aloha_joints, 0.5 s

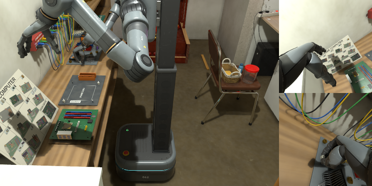R joints 22 67 -73 104 0 -50 103, 490 -297 22, 1 -1 -100, 95 -30 1, 2, tips 16 30 123, 24 54 125, 6 44 71, -13 40 63. L joints -14 66 49 132 79 -96 20, 407 449 473, 0 0 -100, -100 0 0, 96, tips 17 13 122, 29 -106 123, 6 -107 125, -18 -107 121. Torso joints 762. Base. Camera 34 1249 872, 1 -80 -60, -100 0 0
[-0.242, 1.158, 0.860, 2.300, 1.383, -1.681, 0.351, 1.00, 0.017, 0.013, 0.122, 0.029, -0.106, 0.123, 0.006, -0.107, 0.125, -0.018, -0.107, 0.121, 0.391, 1.166, -1.282, 1.817, 0.007, -0.876, 1.795, 0.02, 0.016, 0.030, 0.123, 0.024, 0.054, 0.125, 0.006, 0.044, 0.071, -0.013, 0.040, 0.063, 0.762, 0.000, 0.000, 0.000]

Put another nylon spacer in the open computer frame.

[-0.242, 1.157, 0.861, 2.301, 1.384, -1.682, 0.351, 1.00, 0.017, 0.013, 0.122, 0.029, -0.106, 0.123, 0.006, -0.107, 0.125, -0.018, -0.107, 0.121, 0.393, 1.187, -1.275, 1.847, 0.019, -0.888, 1.788, 0.00, 0.017, 0.037, 0.122, 0.024, 0.048, 0.123, 0.006, 0.044, 0.067, -0.013, 0.041, 0.058, 0.762, 0.000, 0.000, -0.001]
